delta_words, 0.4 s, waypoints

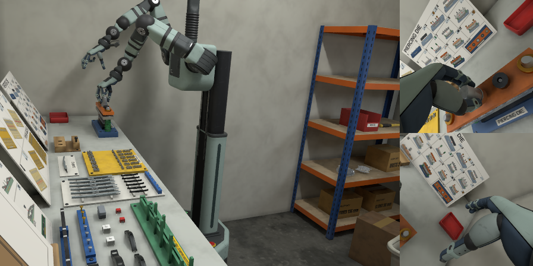R -527 172 1765, 0 100 0, -87 0 -50, 81, tips 13 -11 103, 20 89 104, 5 90 105, -9 34 56. L -444 314 1649, 0 100 0, 82 0 57, 21, tips 13 -20 105, 20 -53 106, 6 -55 106, -9 -36 47. Base. Camera 470, 2 26 97, 100 -8 0

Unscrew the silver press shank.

R near 1 tipaway 0t500500500i500500500m500500500r500500500 L right 1 cw 49 open 11t500504499i500492499m500494499r500502505 B500500500
